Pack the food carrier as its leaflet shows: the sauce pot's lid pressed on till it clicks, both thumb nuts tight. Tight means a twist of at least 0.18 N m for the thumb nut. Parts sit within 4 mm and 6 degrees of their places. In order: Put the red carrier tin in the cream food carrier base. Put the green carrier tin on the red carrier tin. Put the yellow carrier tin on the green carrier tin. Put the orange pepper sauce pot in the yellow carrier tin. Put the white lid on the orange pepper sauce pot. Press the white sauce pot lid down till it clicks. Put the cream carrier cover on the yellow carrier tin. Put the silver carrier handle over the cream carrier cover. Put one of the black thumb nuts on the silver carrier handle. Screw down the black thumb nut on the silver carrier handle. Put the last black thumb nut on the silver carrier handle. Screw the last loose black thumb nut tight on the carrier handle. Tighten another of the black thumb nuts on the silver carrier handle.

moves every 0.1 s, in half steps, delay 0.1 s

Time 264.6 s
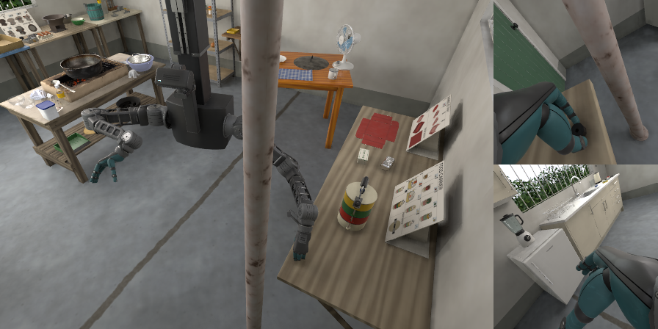C542 R329734484498556417401513511096t515488623i521606624m504606625r487607622e286710576 L549804431500600501526499597012t515474624i515437625m507456573r490460565e547764541

Lm500500497r500500497
Lm500500497r500500497
Li501509498m500500497r500500497
L500496500
L500476500m500500497r500499497
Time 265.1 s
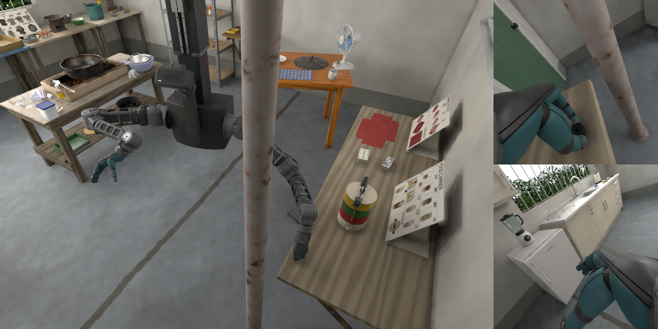C542 R329734484498556417401513511096t515488623i521606624m504606625r487607622e286710576 L549804431500600501526499597012t515473624i515437626m507456568r490460559e547764541

L500456500
L500448500m500500497
L500452500m500499498r500499499
L500470500
hold
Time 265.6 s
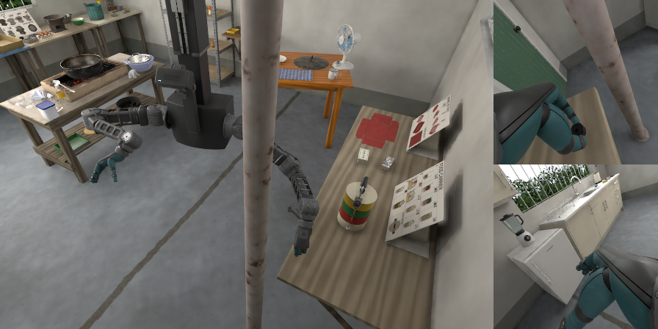C542 R329734484498556417401513511096t515488623i521606624m504606625r487607622e286710576 L549792431500600501526499597012t515473624i515437626m507455564r490458557e550760540

hold
hold
R500498500 L500498500
R500494500e500494500 L500494500e500494500
R500486500e500486500 L499486498e500486500
R500478500e500476500 L499478498e500478500
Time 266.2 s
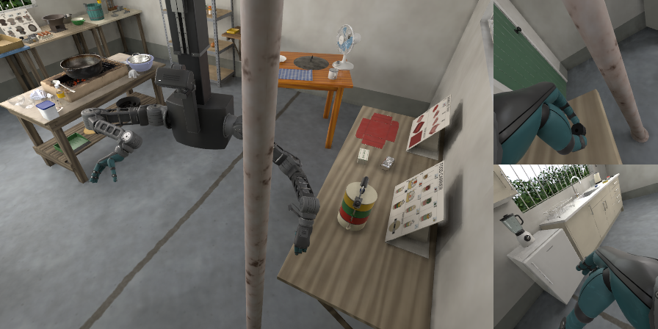C542 R329732484498556417401513511096t515488623i521606624m504606625r487607622e286709576 L549791431500600501526499597012t515473624i515437626m507455564r490458557e550759540

R500472500e500470500 L500472500e501470502
R500464500e500464500 L500464500e501464502
R500458500e500462500 L500458500e500460500
R500452500e500458500 L500452500e500458500
R500450500e500456500 L500448500e502456499
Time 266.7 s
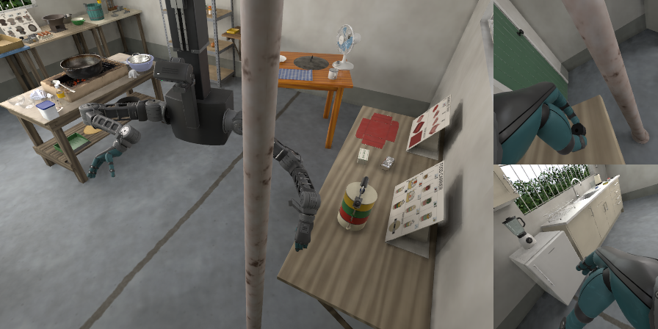C542 R329723484498556417401513511096t515488623i521606624m504606625r487607622e286699576 L549782431500600501526499597012t515473624i515437626m507455564r490458557e550749540

R500454500e500458500 L500454500e502458499
R500460500e500460500 L500460500e500460500
R500462500e500460500 L500462500e499460503
R500460500e500458500 L500460500e499458503
R500458500e500458500 L500458500e501458502
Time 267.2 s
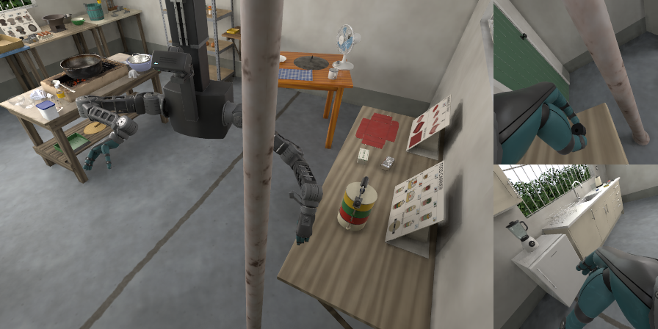C542 R329711484498556417401513511096t515488623i521606624m504606625r487607622e286688576 L549770431500600501526499597012t515473624i515437626m507455564r490458557e550738540

R500460500e500460500 L500460500e500460500
R500460500e500460500 L500460500e500460500
R500460500e500458500 L500460500e500460500
R500460500e500460500 L500460500e500460500
R500462500e500462500 L500462500e500460500
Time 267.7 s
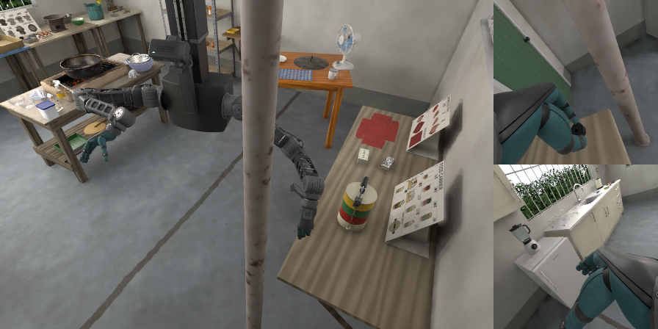C542 R329701484498556417401513511096t515488623i521606624m504606625r487607622e286677576 L549759431500600501526499597012t515473624i515437626m507455564r490458557e550727540

R500458500e500460500 L500458500e500458500
R500458500e500458500 L500458500e500458500
R500458500e500458500 L500458500e500458500
R500460500e500458500 L500460500e500460500
R500460500e500460500 L500460500e500460500
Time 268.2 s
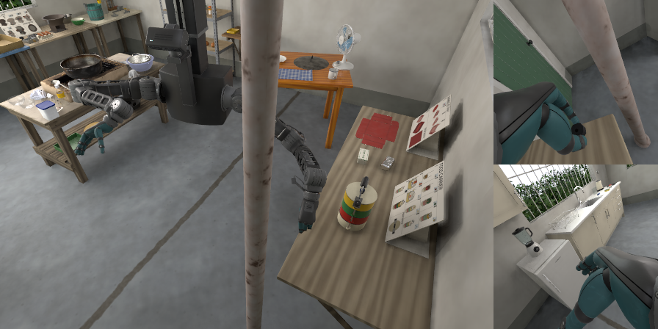C542 R329688484498556417401513511096t515488623i521606624m504606625r487607622e286666576 L549747431500600501526499597012t515473624i515437626m507455564r490458557e550716540

R500462500e500460500 L500460500e500460500
R500458500e500458500 L500458500e500458500
R500458500e500458500 L500458500e500458500
R500456500e500458500 L500456500e500458500
R500460500e500460500 L500460500e500460500
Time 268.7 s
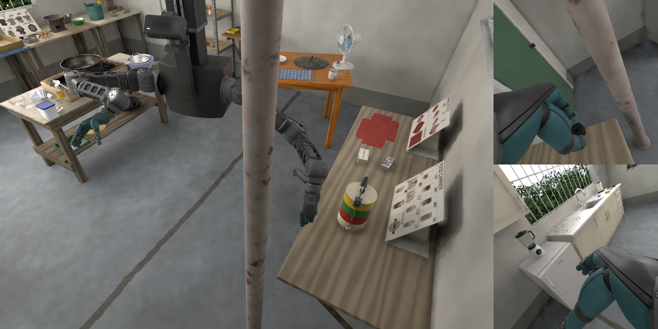C542 R329677484498556417401513511096t515488623i521606624m504606625r487607622e286655576 L549736431500600501526499597012t515473624i515437626m507455564r490458557e550705540

R500460500e500460500 L500462500e500460500
R500460500e500460500 L500462500e500460500
R500458500e500460500 L500458500e500460500
R500462500e500460500 L500460500e500462500
R500462500e500462500 L502462499e500462500
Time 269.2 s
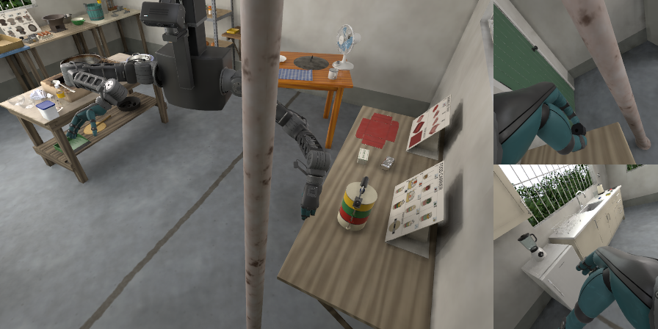C542 R329667484498556417401513511096t515488623i521606624m504606625r487607622e286644576 L549726431500600501526499597012t515473624i515437626m507455564r490458557e550694540

R500462500e499462498 L500462500e500462500
R500460500e499462498 L500460500e500460500
R500460500e500460500 L500460500e500460500
R500460500e500460500 L500460500e500460500
R500462500e500460500 L500462500e500460500
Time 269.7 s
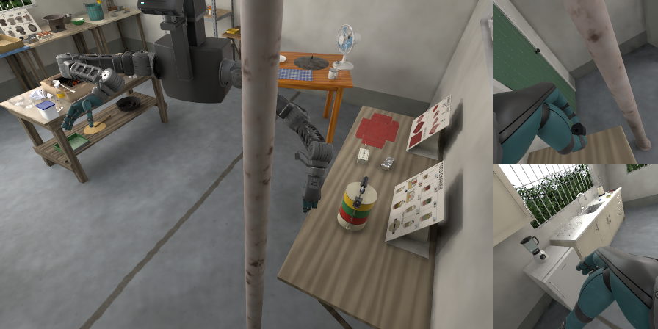C542 R329656484498556417401513511096t515488623i521606624m504606625r487607622e286634576 L549715431500600501526499597012t515473624i515437626m507455564r490458557e550684540

R500462500e500460500 L500460500e500460500
R500464500e500460500 L500462500e498462501
R500468500e500462500 L500468500e499462503
R500476500e500468500 L500476500e499468503
R500484500e500478500 L500484500e499480503
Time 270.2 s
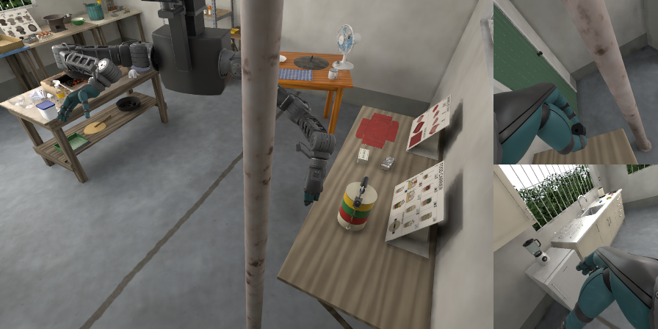C542 R329647484498556417401513511096t515488623i521606624m504606625r487607622e286624576 L549706431500600501526499597012t515473624i515437626m507455564r490458557e550674540

R500490500 L500492500e498492501
Le500498500
hold
hold
hold
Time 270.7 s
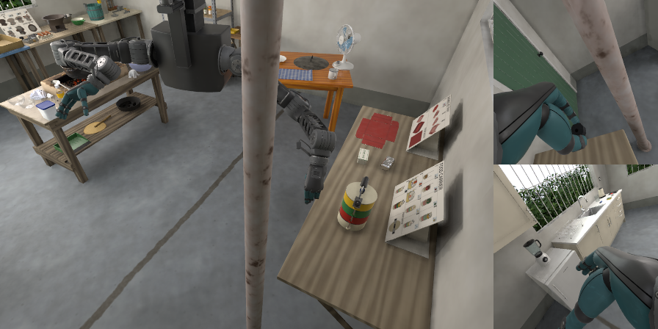C542 R329646484498556417401513511096t515488623i521606624m504606625r487607622e286623577 L549705431500600501526499597012t515473624i515437626m507455564r490458557e550673540

hold
L521498518500492500500
L546498538500482500500
L567502556500472500500
L578500565500468500500
L584500571500466500500r500499500
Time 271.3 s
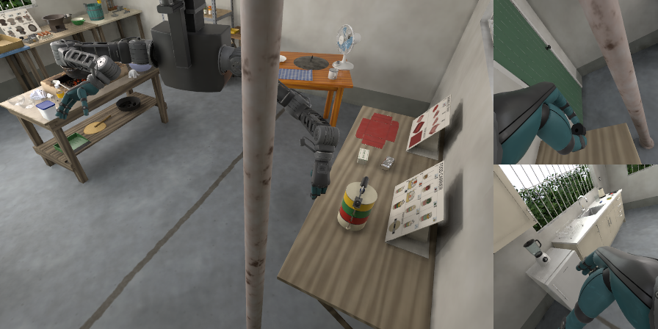C542 R329646484498556417401513511096t515488623i521606624m504606625r487607622e286623577 L562705442500600501508499600012t515473624i515437626m507455564r490458557e551675551

L588500570500464500500t501491498m500500499r500499499
L588500570500464500500
L586500571500464500500
L586502571502464499500
L586502571501466497500
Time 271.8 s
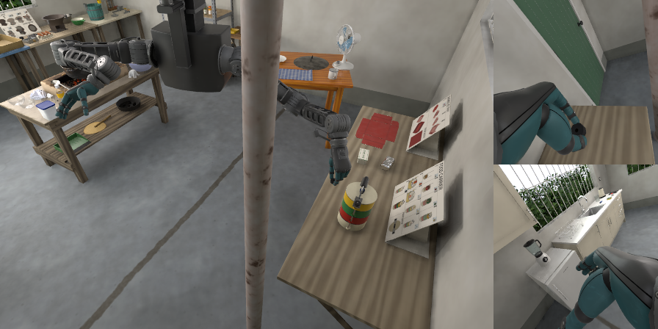C542 R329646484498556417401513511096t515488623i521606624m504606625r487607622e286623577 L583705459499600501477499597012t515473624i515437626m507455563r490457556e549679564

L586504571499466498500
L586510571500464500500
L586516569500462500500
L586524569502462499500e495500523
L583534567502462499500e496500520
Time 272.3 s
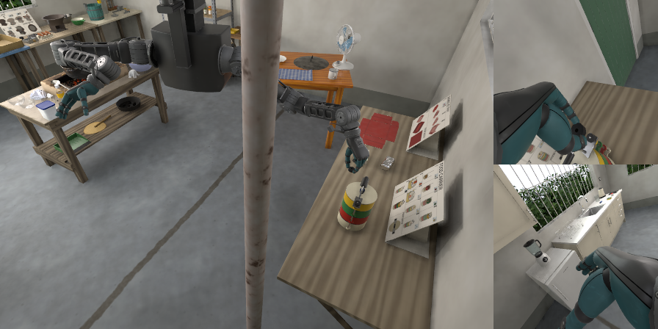C542 R329646484498556417401513511096t515488623i521606624m504606625r487607622e286623577 L606708478499600500447499584012t515473624i515437626m507455563r490457556e547681571

L582542564499462498500
L577552561499462498500
L574560558500464500500
L571568557500464500500
L566572554501464497500
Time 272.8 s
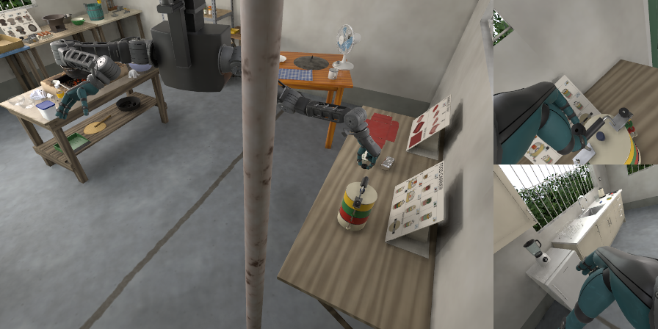C542 R329646484498556417401513511096t515488623i521606624m504606625r487607622e286623577 L627721495499600501421499562012t515473624i515437626m507455563r490457556e545683572

L558574548501468497500
L549572539499474498500
L530564522499484498500
L511552507
L502532499
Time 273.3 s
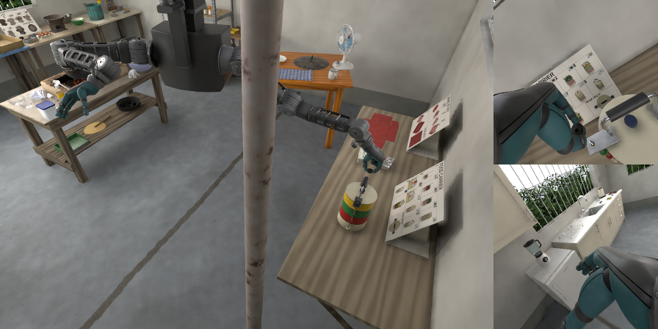C542 R329646484498556417401513511096t515488623i521606624m504606625r487607622e286623577 L639740505499600500409499542012t515473624i515437626m507455563r490457556e545684568

L499516498
L501504497
hold
hold
hold
